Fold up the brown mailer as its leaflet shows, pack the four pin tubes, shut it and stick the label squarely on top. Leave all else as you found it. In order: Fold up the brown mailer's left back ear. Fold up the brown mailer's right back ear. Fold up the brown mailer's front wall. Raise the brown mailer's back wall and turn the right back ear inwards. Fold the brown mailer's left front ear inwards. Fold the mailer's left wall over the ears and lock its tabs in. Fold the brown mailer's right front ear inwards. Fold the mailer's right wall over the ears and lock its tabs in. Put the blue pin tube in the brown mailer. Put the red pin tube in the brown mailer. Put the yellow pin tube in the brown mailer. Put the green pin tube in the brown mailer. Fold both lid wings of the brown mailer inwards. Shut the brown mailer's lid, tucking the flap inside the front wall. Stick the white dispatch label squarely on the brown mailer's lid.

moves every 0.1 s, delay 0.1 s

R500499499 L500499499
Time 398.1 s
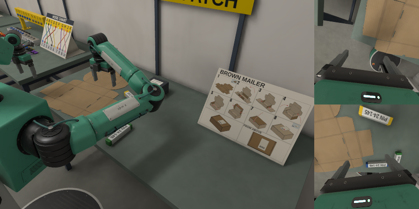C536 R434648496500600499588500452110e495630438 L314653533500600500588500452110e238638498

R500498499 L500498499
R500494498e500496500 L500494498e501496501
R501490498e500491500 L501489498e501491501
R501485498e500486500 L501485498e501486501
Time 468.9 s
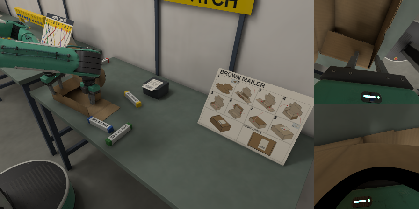C536 R406691509495600494582500443003e437590437 L356675523494599512451508413050e295604581

L494514497479507516500
L489513500481505513508
L485508502480502511500
L484503503479499509507
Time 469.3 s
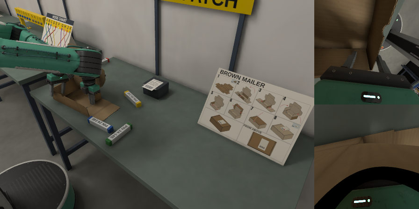C536 R406691509495600494582500443003e437590437 L353680522472594482446469422062e292608580

R500510497 L483497505484497509500e483505505
R502510496 L479497506491497510500e488501505
R505510494 L478498507497497509500
R508510493 L478500508500497508500
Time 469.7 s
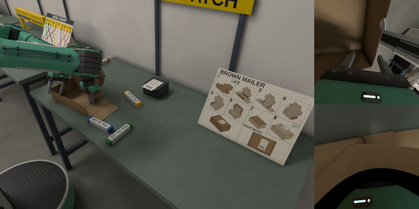C536 R405690509495600494583501444003e437590437 L349678523465586462450449430069e286610582

R508510493
R508510494 L488503503502498506500
L494501502
hold
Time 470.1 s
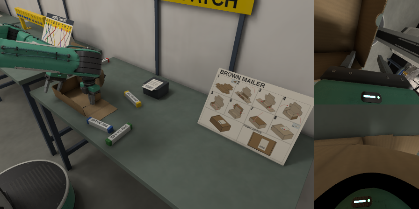C536 R406691509495600494583501444003e437590436 L345678524463585462453447430070e283610583

L495500502
R505510495 L492500504
R506510494 L488501506
L488504506
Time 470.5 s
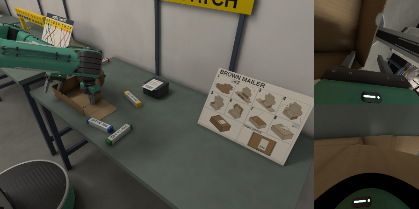C536 R406691509495600494583501444003e437590436 L344677525463585462452447430070e283610583

L490508504
L491514502501498503500
R506510494 L491519501
L492519501
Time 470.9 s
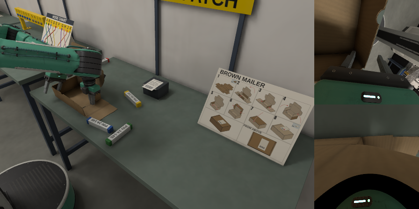C536 R406691509495600494584501445003e437590436 L344680525464585462451448431069e282611583

L493517501
L492515501502497506500
L491513502504498510500
L489512503504498511500
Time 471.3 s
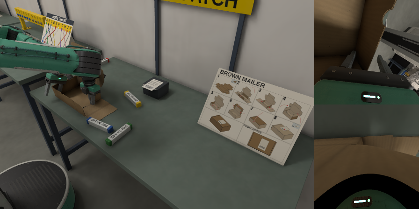C536 R406691509495600494583501445003e437590436 L344683525463586465452450428068e283612582

R505510495 L489512503502498510500
R502510497 L493511502498499505500
R499510499 L497511501494499500500
R498510500 L498511500494499500500
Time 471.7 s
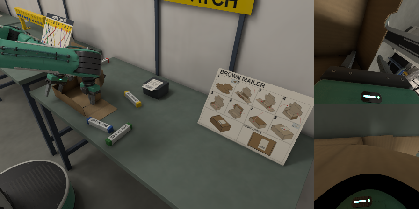C536 R406691509495600494583501445003e437590436 L344683525461586467454451426069e285612581

hold
hold
hold
L496502500494500504500
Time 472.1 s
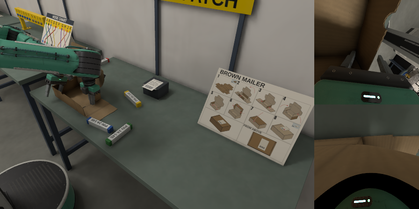C536 R406691509496600494583500444003e437590437 L344684525464587467453453426069e284612581

R498510499499502501514 L497496501
L503493508493504501500e502495502
R498508499 L509490515495508496497
R496499501499506500500 L510478513502507490497
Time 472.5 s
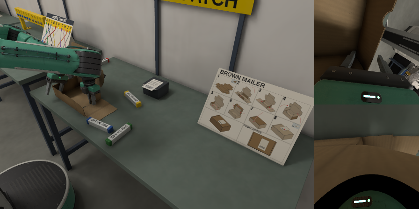C536 R406691509495600494582500443015e437590436 L346682527463586465449450430067e284611582

R493487503500509499500e501493502 L508464506508503486500
R490473503501507499500e503486501 L504456501512500484500
R488463500502504499500e505481497 L505457502514499483500
R489453493503502498500 L519474517514500485500
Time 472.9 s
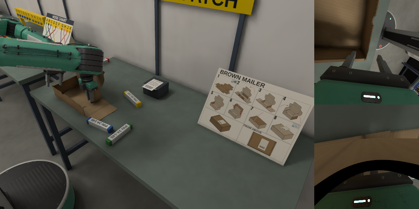C536 R403683510496600495577500436017e438587437 L349667530481596479438472427066e281602587

R491448483505500496493 L534497533513500487504
R489466467507500499500 L535521533511500490500
R485488452508500503491 L524537525508500493500
R483500443508500505500e502500436 L508550516
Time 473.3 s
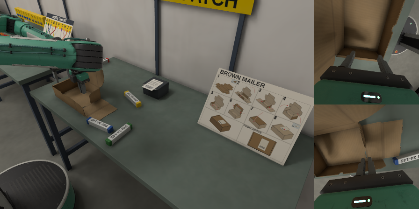C536 R399666500498600504576504435003e441578425 L362668542498600497435496424070e283597589

R482503445508500506495e497500438 L496555510
R485515459506500505500 L493543505
R490529475504500503500 L495527502501500499500
R496540490 L499518501
